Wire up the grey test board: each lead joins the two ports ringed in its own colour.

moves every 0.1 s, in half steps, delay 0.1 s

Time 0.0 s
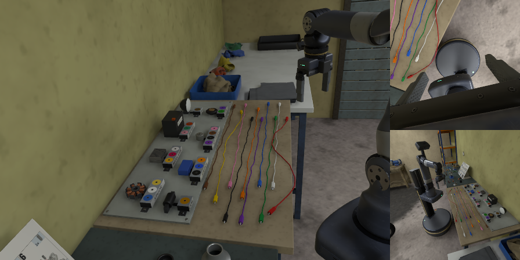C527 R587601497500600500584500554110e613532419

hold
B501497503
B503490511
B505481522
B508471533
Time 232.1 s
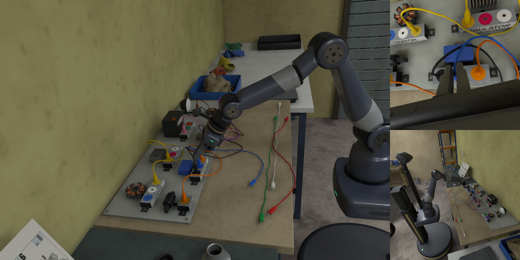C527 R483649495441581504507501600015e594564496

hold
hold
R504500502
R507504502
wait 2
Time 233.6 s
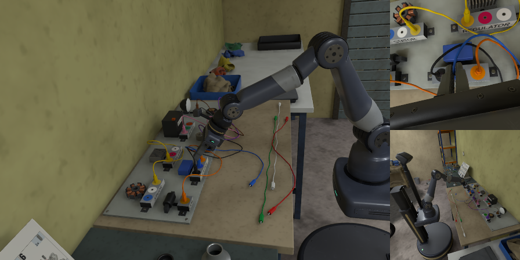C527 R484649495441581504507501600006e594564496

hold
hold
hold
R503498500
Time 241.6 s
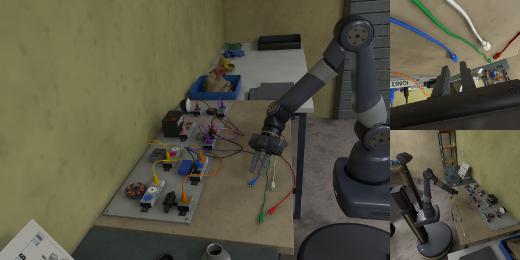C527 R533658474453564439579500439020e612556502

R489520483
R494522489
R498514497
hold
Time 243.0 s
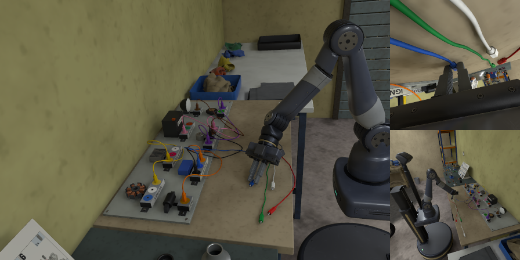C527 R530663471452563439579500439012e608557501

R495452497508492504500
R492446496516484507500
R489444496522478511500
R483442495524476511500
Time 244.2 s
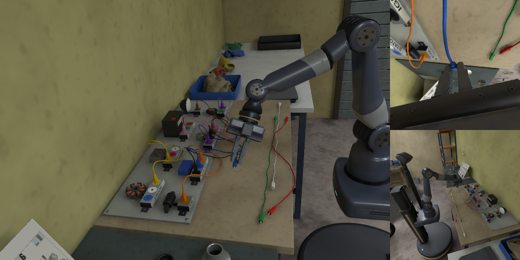C527 R514636461462580454592538492012e612556495

R448492477526476513500
R447492481526474513500
R443492487527474514500
R444494491526474513500
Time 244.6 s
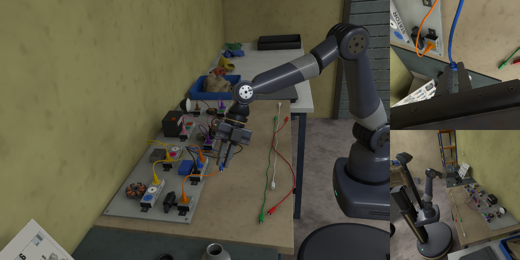C527 R502634456462585463587546517012e603560491

R444494494526474513500
R446494497526476513500
R446494500526476513500
R444494501527474514500
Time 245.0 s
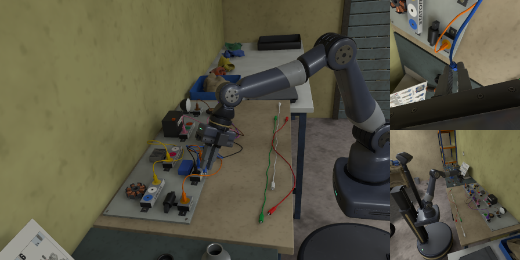C527 R490633455460588473577548543012e593566487

R446494503526474513500
R447494504526476513500
R445496505526476513500
R447496507527474514500
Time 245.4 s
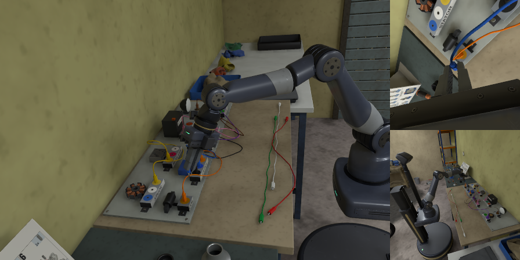C527 R477632455456588483562543565012e584573484

R447496507527474514500
R448496506526476513500
R448500506526476513500
R449504507526474513500
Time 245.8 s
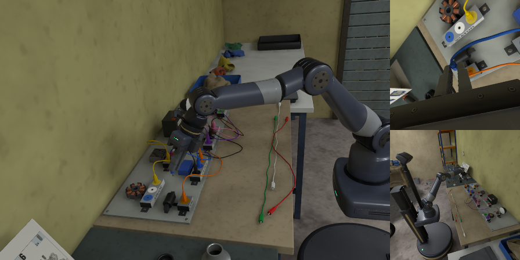C527 R465632456451587492544533584012e575582481

R451510506526474513500
R453516505526474513500
R456524502527474514500
R461530503527476514500
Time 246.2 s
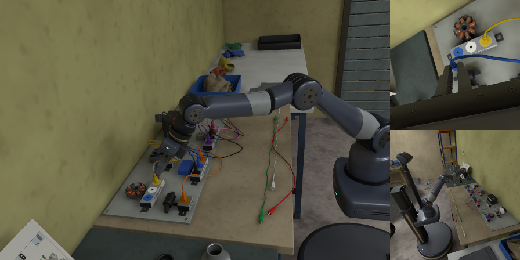C527 R454635457444583498523518595012e568592479

R467536501526476513500
R473540501522478511500
R481540502513486507500
R488532502507494505500
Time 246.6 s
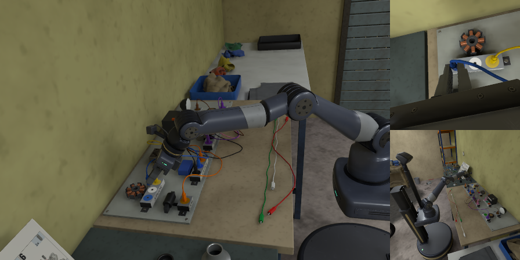C527 R447644457437578502506502600012e565597477

R494516502
hold
R502496503500500500500
hold
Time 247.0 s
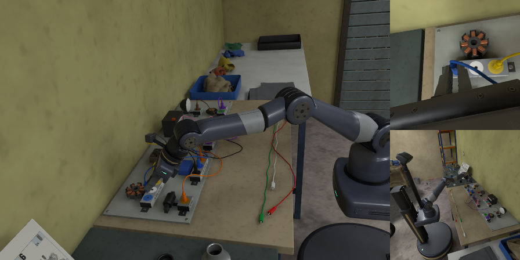C527 R445648457436577502504501600012e565599477

R503498500
R501508502502498499500
R500516500
R498516501
R501512502
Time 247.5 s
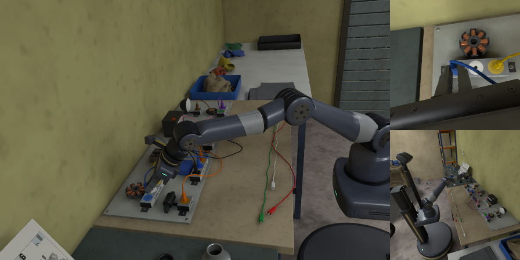C527 R445650457437577502503500600012e564600477

R502510503
R502508503
R501508502
R500506500
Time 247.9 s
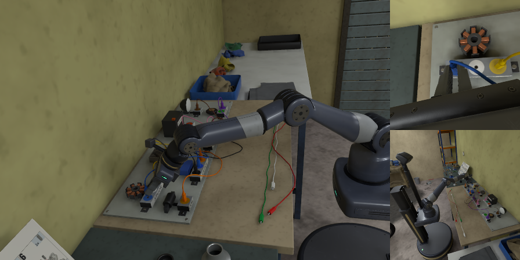C527 R445653457437577502504500600012e564601477

R501508502
R503512500
R504516502
R504520502
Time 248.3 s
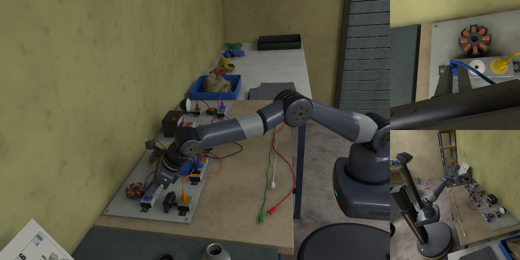C527 R445654457436577502504500600012e564600477

R504524502
R504528502
R504524502
hold
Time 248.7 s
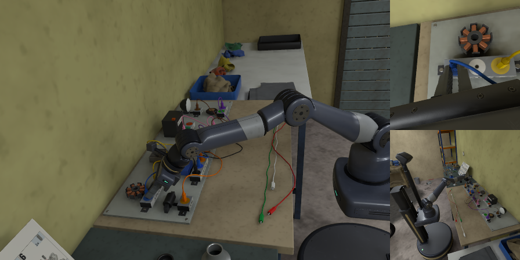C527 R445655457435576502503500600012e564600477

hold
R506508501
R504496502
R504494502
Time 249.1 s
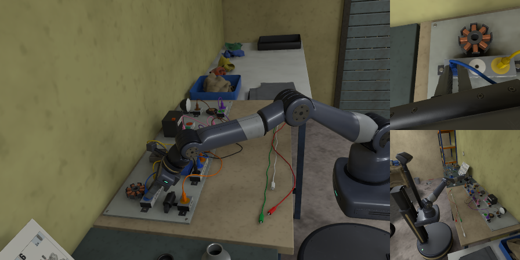C527 R445655457436577502503500600012e564601477

hold
hold
R504494502500500500510
R504494502500500500509
hold
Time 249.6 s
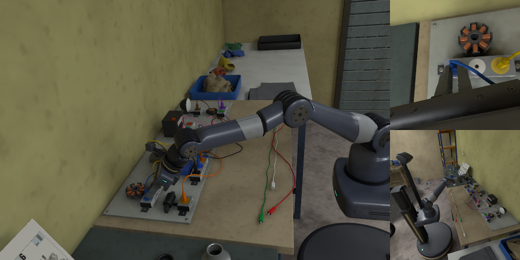C527 R445655457437577502503500600020e564601477

hold
R508492501
R518480501
R527466499497502500500
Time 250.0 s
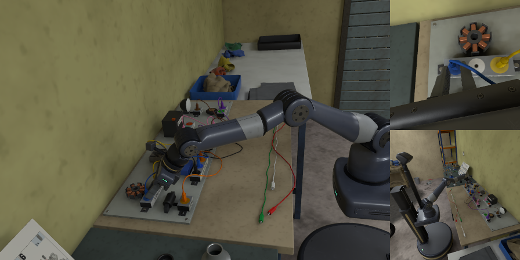C527 R446654457437577502503500600021e565598477

R534458498493506498500
R542456497485514494500
R546458497478520492500
R549460497474524490500
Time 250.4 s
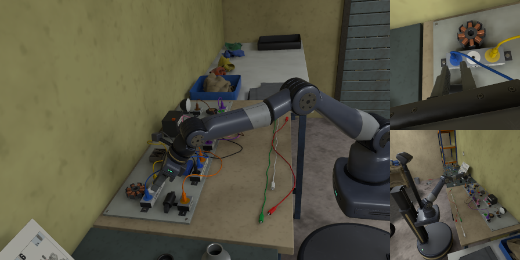C527 R453645456439579501511507599021e571588478

R550462496474526490500
R552466494474526490500
R553472493474526490500
R557478495474526490500
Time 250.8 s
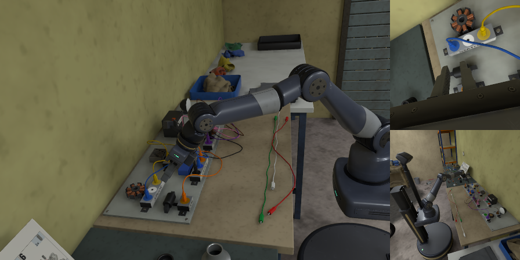C527 R464638455444583496531525592021e579579480

R559482494473526488500
R559484494473526488500
R557490495476524489500
R559492497476524489500
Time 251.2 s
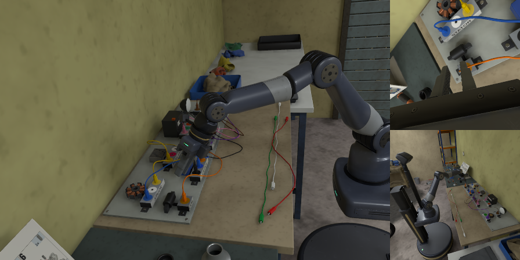C527 R475635454449586491548537579021e585573482

R560494495474526490500
R560496495474526490500
R559498494474526490500
R557498495473526488500
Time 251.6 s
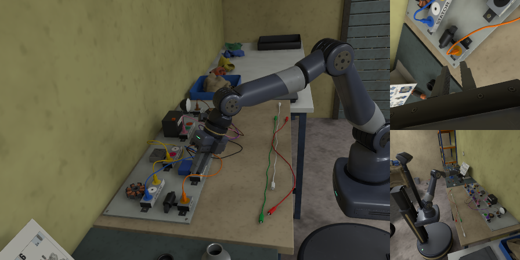C527 R489634452454587482567547558021e597564485

R557498495473524488500
R557498498474524490500
R559500497474526490500
R559500497474526490500
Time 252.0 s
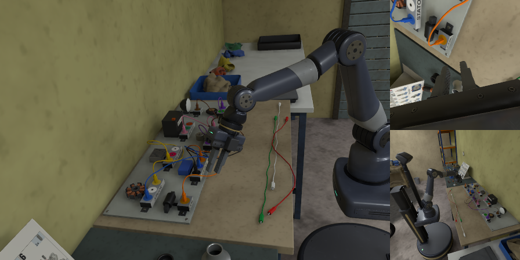C527 R501634451456586474579551534021e606559488

R559500497474526490500
R557498498474526490500
R557498498474524490500
R557500498474524490500
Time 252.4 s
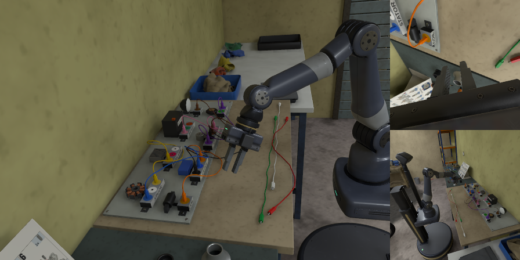C527 R514634450457583466587548507021e616555491

R557500498474526490500
R557500498473526488500
R556502496474524490500
R553508496474524490500
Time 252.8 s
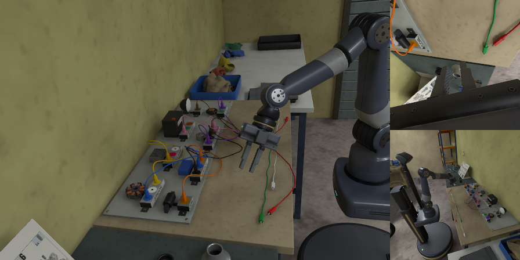C527 R526635449456579458590540481021e627552494

R555514495474526490500
R550520496476526489500
R548528492474526490500
R541534490474524490500
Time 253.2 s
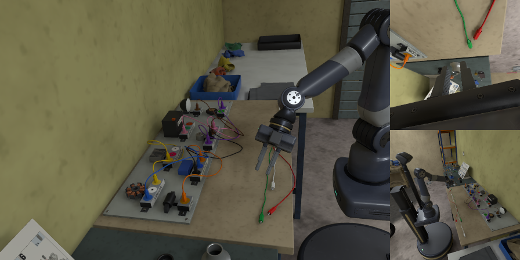C527 R537638448453574452586527457021e634551496

R537542491473524488500
R531546491473526488500
R525548490474526490500
R521546491480522491500
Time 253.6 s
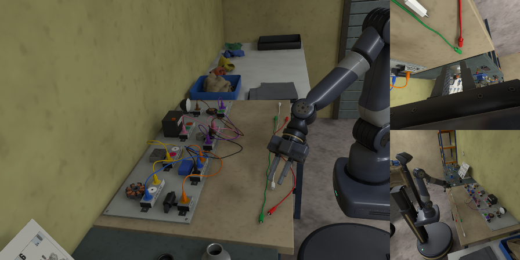C527 R544648445448567447577510438021e633551495

R515540493485516494500
R509524495490508498500
R506512498496504498500
R503502500
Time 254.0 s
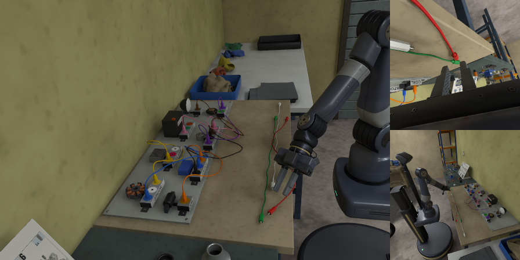C527 R547655444446564446571501429021e629552493

hold
hold
R492502493
R483506485
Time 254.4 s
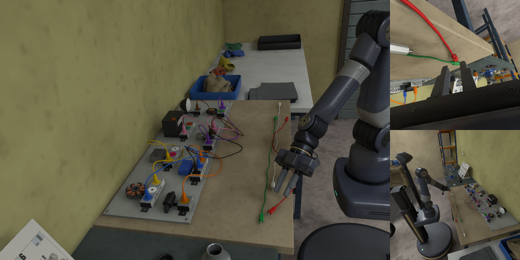C527 R547655443446564446571500429021e628552493

R475512479
R475514479498500501500
R475516479
R479518481
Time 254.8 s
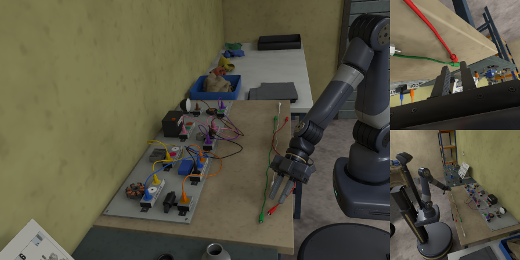C527 R541659438445564446571500429021e620554489

R483522485
R491520492
R498514497
hold
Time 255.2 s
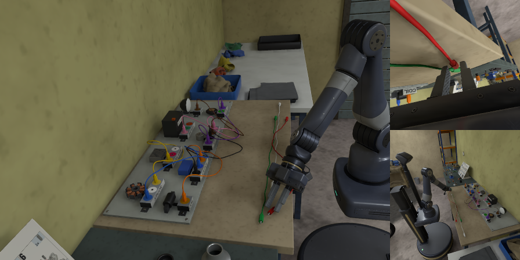C527 R539663436445564446571500429021e614556486

hold
hold
R501500502500500500479
hold
hold
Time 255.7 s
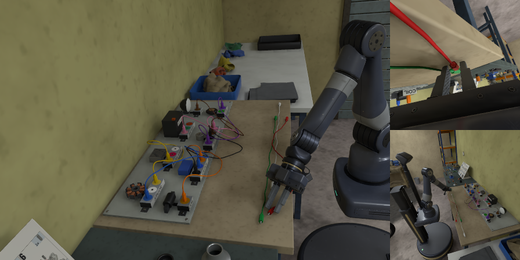C527 R539663436445564446571500429013e614556486

hold
hold
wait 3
R499484506
R498466510501498502500
